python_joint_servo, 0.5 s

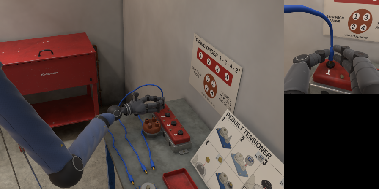R joints 26 28 -69 92 53 -23 117, 886 -96 984, 100 5 -3, 5 -100 5, 7, tips 0 -16 176, 15 13 178, -15 15 178. Torso joints 935. Base. Camera 231 -1244 1865, 36 76 -54, 90 -43 1
arm.servo_j([0.451, 0.493, -1.203, 1.605, 0.928, -0.409, 2.049])
arm.gripper.move(0.007)
arm.move_thumb(0.000, -0.016, 0.176)
arm.move_index(0.015, 0.013, 0.178)
arm.move_middle(-0.015, 0.015, 0.178)
torso.move(0.935)
base.move(0.000, 0.000, 0.000)

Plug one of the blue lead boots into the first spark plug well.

arm.servo_j([0.446, 0.490, -1.201, 1.595, 0.925, -0.402, 2.054])
arm.gripper.move(0.000)
arm.move_thumb(0.000, -0.002, 0.171)
arm.move_index(0.015, 0.003, 0.174)
arm.move_middle(-0.015, 0.003, 0.174)
